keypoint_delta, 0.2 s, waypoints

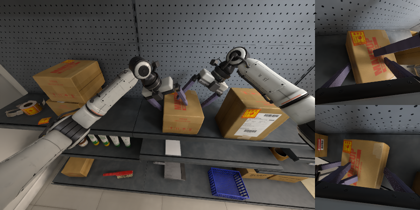R 167 348 418, -48 87 7, 87 49 -6, 128. L 74 350 397, 51 83 23, 86 -46 -23, 128. Base. Head 5 41. Camera 1370, 0 66 75, 100 0 0

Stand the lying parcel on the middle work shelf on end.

R489501500496498502504502502 L511501499500500500500500500 B500500500 E500500
